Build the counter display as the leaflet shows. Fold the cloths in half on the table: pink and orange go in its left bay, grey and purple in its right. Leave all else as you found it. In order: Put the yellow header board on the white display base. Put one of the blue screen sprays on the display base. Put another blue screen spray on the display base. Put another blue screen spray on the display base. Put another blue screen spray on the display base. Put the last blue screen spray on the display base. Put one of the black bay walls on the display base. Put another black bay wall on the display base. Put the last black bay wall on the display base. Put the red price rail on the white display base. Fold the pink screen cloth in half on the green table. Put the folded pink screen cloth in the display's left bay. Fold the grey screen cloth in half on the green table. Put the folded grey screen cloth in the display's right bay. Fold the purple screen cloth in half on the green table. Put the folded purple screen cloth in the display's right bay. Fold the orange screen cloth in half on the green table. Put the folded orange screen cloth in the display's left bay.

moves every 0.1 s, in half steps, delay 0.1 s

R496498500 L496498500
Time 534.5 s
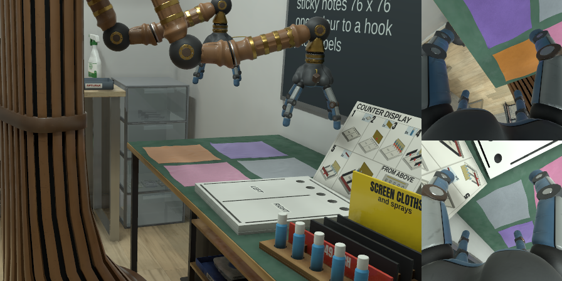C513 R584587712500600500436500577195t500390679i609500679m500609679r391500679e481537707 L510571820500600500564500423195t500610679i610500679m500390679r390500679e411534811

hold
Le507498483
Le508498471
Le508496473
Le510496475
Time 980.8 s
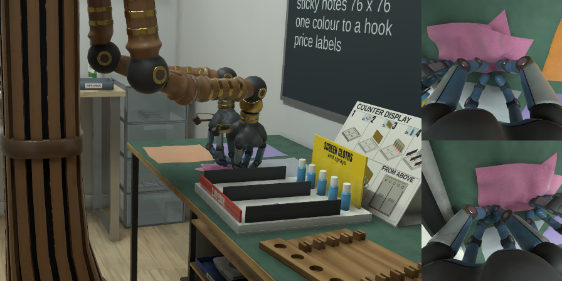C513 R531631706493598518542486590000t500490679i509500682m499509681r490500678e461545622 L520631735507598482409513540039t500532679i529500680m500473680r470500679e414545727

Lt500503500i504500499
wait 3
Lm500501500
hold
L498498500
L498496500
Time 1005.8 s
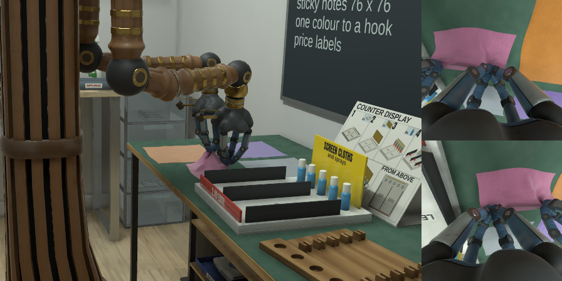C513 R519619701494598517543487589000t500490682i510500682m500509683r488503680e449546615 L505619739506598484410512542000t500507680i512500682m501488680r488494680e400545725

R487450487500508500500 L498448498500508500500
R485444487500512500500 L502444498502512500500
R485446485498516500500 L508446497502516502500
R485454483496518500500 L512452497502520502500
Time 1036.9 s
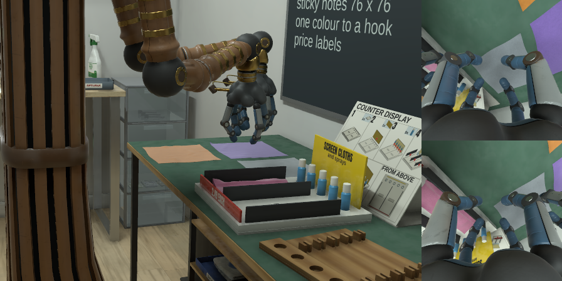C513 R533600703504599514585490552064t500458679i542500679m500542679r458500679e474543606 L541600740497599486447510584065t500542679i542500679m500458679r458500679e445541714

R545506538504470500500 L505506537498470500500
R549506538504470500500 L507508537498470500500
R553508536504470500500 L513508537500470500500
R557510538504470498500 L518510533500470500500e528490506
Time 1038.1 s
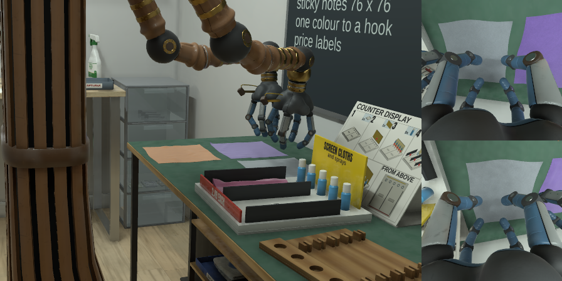C513 R571609727494599516543488590064t500458679i542500679m500542679r458500679e514522632 L558610761505598483410512542065t500542679i542500679m500458679r458500679e462534722

R512502501 L508502503500498498500
hold
R500498498500500500500
hold
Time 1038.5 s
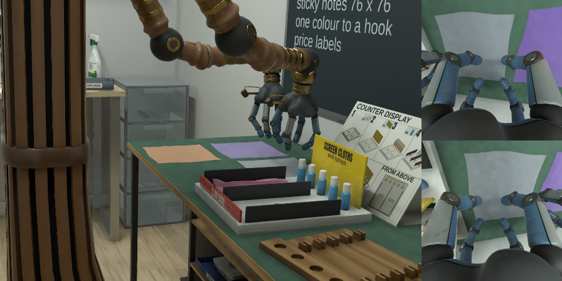C513 R574610728494598516542488590064t500458679i542500679m500542679r458500679e516520634 L561611762506598484409512540065t500542679i543500679m500458679r458500679e464533723

hold
R498498496 L500498498
hold
R498498496
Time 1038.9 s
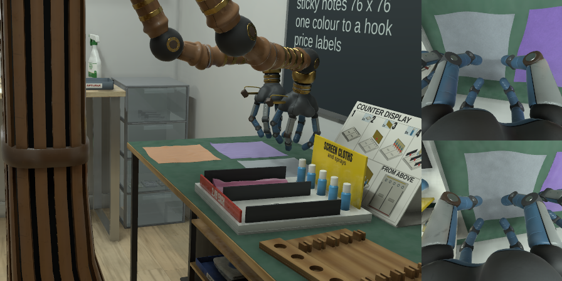C513 R574610728494598516542488590064t500458679i542500679m500542679r458500679e516519634 L561611763506598484409512540065t500542679i543500679m500458679r458500679e464533723

R498498494
hold
hold
R498498496
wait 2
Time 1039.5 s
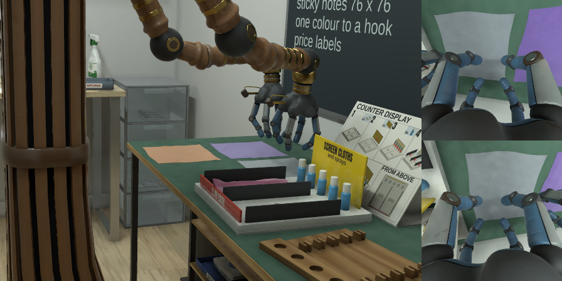C513 R574610727494598516542488590064t500458679i542500679m500542679r458500679e516520634 L561610763506598484409512540065t500542679i543500679m500458679r458500679e465533723

R498508498e508504505 L498508496e508506503
R498524498e508520505 L498524496e508522503
R498536496e506532506 L498538498e508534503
R500540498e506534506 L500540498e508536505
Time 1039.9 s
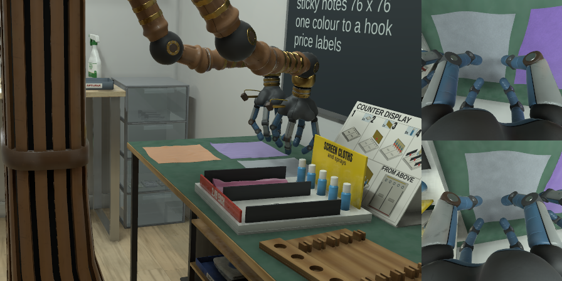C513 R574615727494599516542488590064t500458679i542500679m500542679r458500679e516522634 L560615762506598484409512540065t500542679i543500679m500458679r458500679e465535723

R498536498e506536506 L500536498e508536505
R498522498e504526504 L498522498e508526503
L498506498
hold
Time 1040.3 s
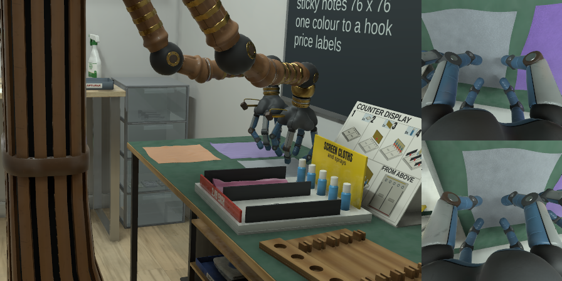C513 R574621727494598516542488590064t500458679i542500679m500542679r458500679e516531633 L561622762506598484409513540065t500542679i543500679m500458679r458500679e465544723

hold
hold
R498500498
R500502496 L500502496
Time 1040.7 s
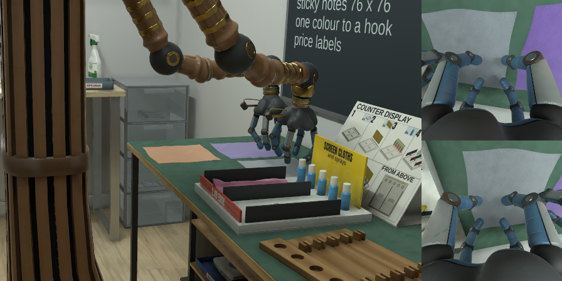C513 R574621727494598516542488590064t500458679i542500679m500542679r458500679e516531634 L561622762506598484409512540065t500542679i543500679m500458679r458500679e465544723

R501512492 L503510490
R501520490 L503518486
R501526488 L503524484
R501526490 L503526486
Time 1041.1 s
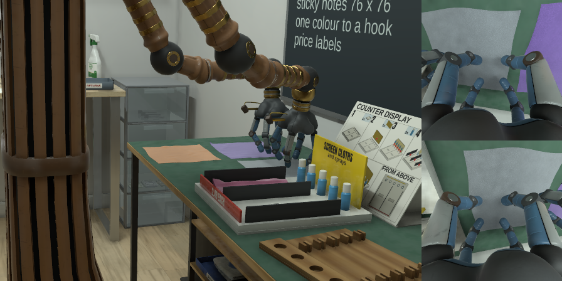C513 R574625726494598516542488590064t500458679i542500679m500542679r458500679e516531634 L561625761506598484409512540065t500542679i542500679m500458679r458500679e465544723

R501524492 L501524492
R498520496 L498522496
R498518498 L498518498
R498514498 L498512498
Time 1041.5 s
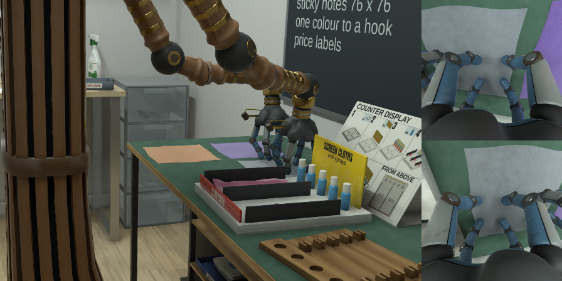C513 R575631725494598516542488590064t500458679i542500679m500542679r458500679e517530635 L562631759506598484409512540065t500542679i543500679m500458679r458500679e466543723

R498508496 L498508498
R496506496 L498506498
hold
hold
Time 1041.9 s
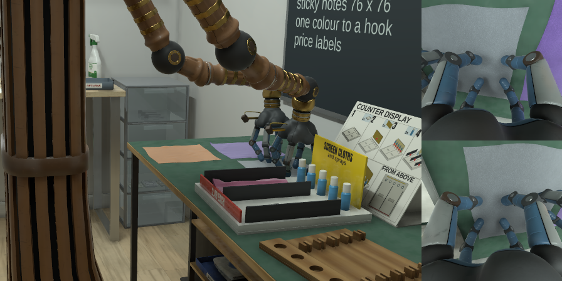C513 R575633725494599516542488590063t500459678i542500679m500542679r458500679e517529636 L562632760506598484409512540064t500542678i542500679m500458679r458500679e466543723

R498502496t500500501i499500500m500498500r501500500 L498502500m500501500r501500500
R498502494t500504501i495500500m500494500r505500500 L496502502t500496500i496500500m500505500r504500500
R499504492 L496502502
R501504492t500505500i495500500m500494500r505500500 L496502502i496500500m500505500r504500500
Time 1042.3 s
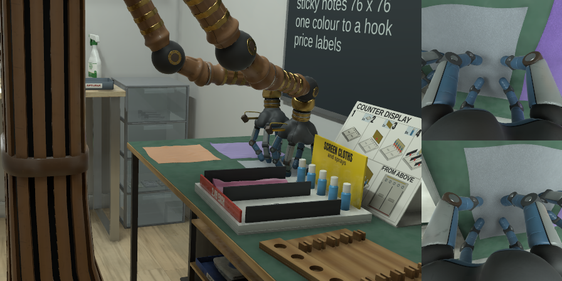C513 R575633725494599516542488590057t500461679i540500679m500538679r460500679e517529636 L562633760506599484409512540060t500539678i541500679m500460679r460499678e466543723

R500504494t500505500i494500500m500494500r505500500 L496502504t500496501i496500500m500505500r504501500
R500504494t500505500i495500500m500494500r505499500 Li496500500m500505500r504501500
R501504492t500504500i494500499m500494499r505499500 L498502502t500497501i496500501m500505500r504501501
Rt500504500i494500499m500494499r504499500 L498504504t500496500i496500500m500505500r504500500
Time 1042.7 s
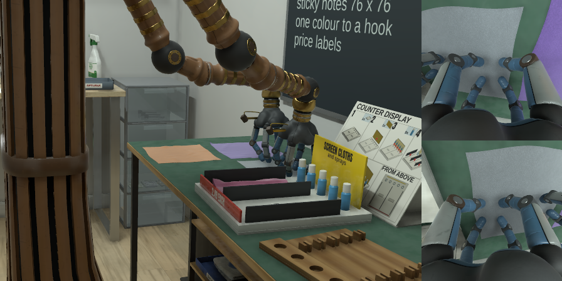C513 R575633724494599516542488590044t500468678i534500679m500532679r466501679e517529636 L561633761506599484409512540049t500535679i536500679m500466679r464500679e466543724

R500502494t500504501i495500500m500495500r504499501 L498504504t500495500i495500500m500505500r505500500
R499502492i496500500m500495500r504499500 L496504502t500496500i494500500m500505500r505500500
R499504492t500504500i496500500m500495500r505499500 L496504502t500496501i495500500m500505500
R499504492t500505500i495500500m500495500r505499500 L494502502t500496501i494500500m500506500r504501501
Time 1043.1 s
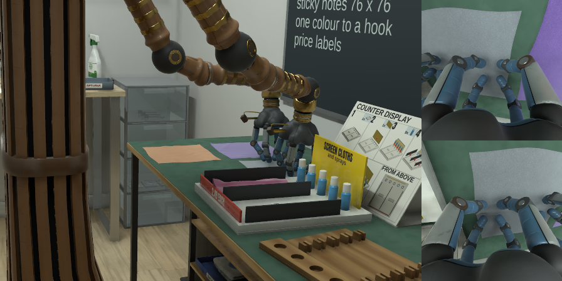C513 R576633723494599516542488590032t500473679i528500679m500525679r471501679e517530635 L561633762506599484409512541037t500528678i530500679m500472679r470499679e467543724

R501502492m500495500r504500500 L494502502t500496501i494500500m500506500r504501501
R501502492t500504500i495500500m500495500r504500500 L496504504t500495500i494500500m500506500r505501500
R501502492t500504500i495500500m500495500r504500500 Lt500495500i494500500m500506500r506501500
R499502492t500504501i495500500m500495500r504499501 L496504502t500495500i494500500m500506500r505501500
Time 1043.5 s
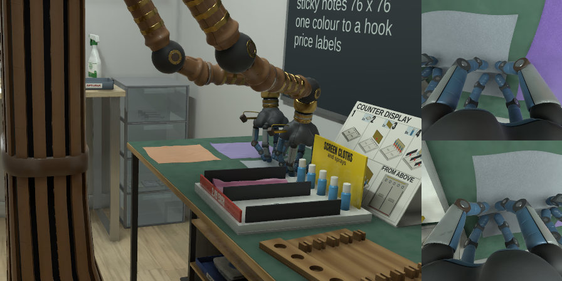C513 R576633722494599516542488590020t500479678i523500679m500520679r477501678e517530634 L561633763506599484409512540024t500522679i524500679m500478679r476499679e466543724

R499502492t500503501i495500500m500494500r504499501 L494502502t500496500i494500499m500506499r505501500
R499502492t500504501i495500500m500494500r504499501 L494502502t500496500i494500499m500506499r505501500
Rt500504500i495500500m500494499r505499500 L496502502t500496500i494500499m500506499r505501500
R498502494t500505500i494500500m500494499r505499500 Lt500496500i495500500m500505500r505501500
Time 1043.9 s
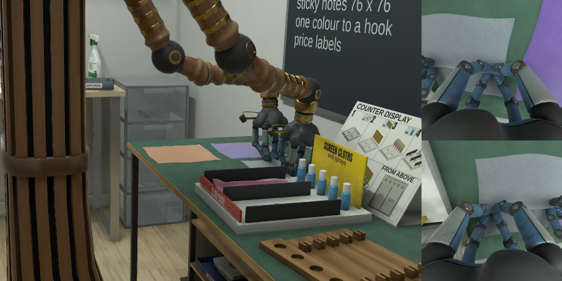C513 R576633721494599516542488590008t500485679i517500679m500513679r483501679e517531633 L560633764506598484409513540011t500516678i517500679m500485679r482499679e466543725

Rt500505500i494500500m500494500r505499500 L496502500t500496500i495500500m500505500r505501500
Rt500504500i493500499m500494499r505499500 L496502498t500496500i495500500m500505500r505501500
Rt500506499i492500498m500491500r506498499 Lt500496500i494500499m500507499r505501500
Rt500507499i490501499m500490499r502498499 Lt500495500i492500499m500509501r501501500
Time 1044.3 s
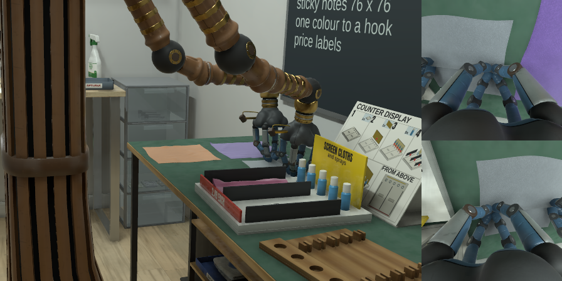C513 R576633721494599516542488590002t500489680i514499681m500511681r486502680e517531633 L560633764507598484409513540004t500512679i514500681m499488681r486499680e466543725

Rt500506497i490501495m501488496r508498496 Lt500494499i491500499m501510499
Rt500514492i477501486m501475487r521498489 Lt500498499i489499499
Rt500521486i467501477m501464478r532498480 Lt500497498i488498497r504502498
Rt500524484i463502474m501460474r534498477 Lt500489494i481498488m501520490r515502492
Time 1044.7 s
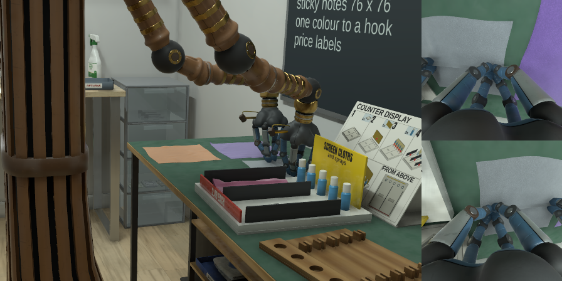C513 R576633721494599516542488590000t500490680i513498682m499509683r487502680e517531633 L560633764507598484409513540001t500511680i512502684m498491683r485499680e466543725

Rt500524485m501461475 Lt500481489i472497479m502531482r526501484
Lt500476485i464497472m502539475r533501478
hold
Li465498474
L496502500
R498494496e506484506 L496494500e508486503
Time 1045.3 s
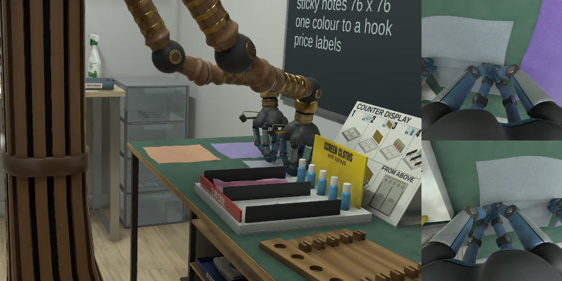C513 R576633721494598516542488590000t500490680i513497682m499508683r487501680e517531633 L560633764507598484409513540000t500510680i511502682m498493682r486499680e466543725

R498478496e506468506 L496478500e508470503
R498460496e506456504 L496460500e508458505
R498452494e506452504 L496452498e508454505
R498458494e505450508 L496458498e510452505
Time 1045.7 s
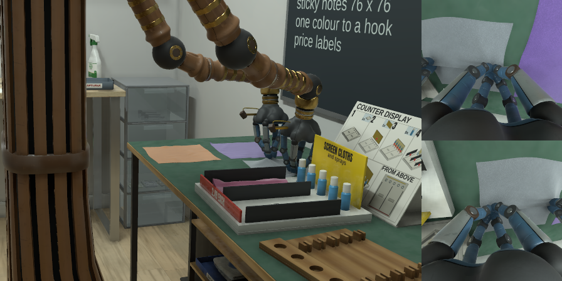C513 R576629721494598516542488590000t500490680i513497682m499508683r487501680e517527633 L560629764506598483409513540000t500510680i511502682m498493682r486499680e466538725

R498472494e507458511 L496472500e512460507
L498488500
hold
hold
